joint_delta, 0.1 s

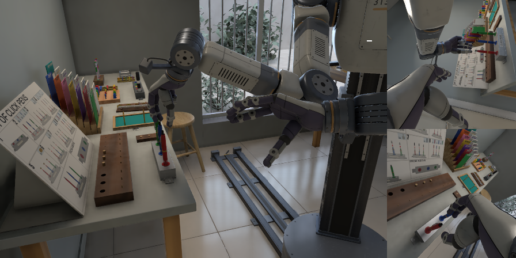R joints 54 -8 57 95 -80 -90 45, 437 -561 173, 0 0 -100, -50 -87 0, 40, tips 15 20 124, 24 74 125, 6 74 125, -10 40 66, -22 40 60. L joints 53 -6 -61 63 108 -32 -110, 563 -298 208, 48 -71 -52, 51 71 -49, 96, tips 15 12 123, 21 -106 124, 4 -106 125, -13 -107 122, -28 -104 102. Torso joints 716. Base. Camera 1085 -207 453, -85 -35 -39, -36 93 -4

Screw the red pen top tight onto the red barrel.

R393533421605701474288501t500500500i500500500m500500500r500500500l500500500 L500500500500500500499500 B500500500
